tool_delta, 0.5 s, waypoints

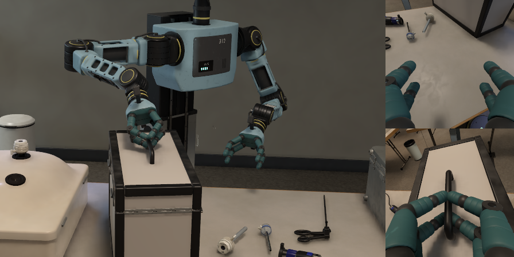R -99 514 1619, 25 54 -81, -97 21 -15, 0, tips 19 -8 127, 19 4 125, -19 2 126, -19 -9 125. L 191 696 2026, -35 51 -78, -91 0 41, 97, tips 19 57 131, 19 -57 131, -19 -57 131, -19 57 131. Camera 824, 1 28 96, 100 -4 0

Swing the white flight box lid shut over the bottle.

R500500499500500500500t500521487i500473478m500472475r500527480 L500500500500500500499t500500500m500500500r500501500
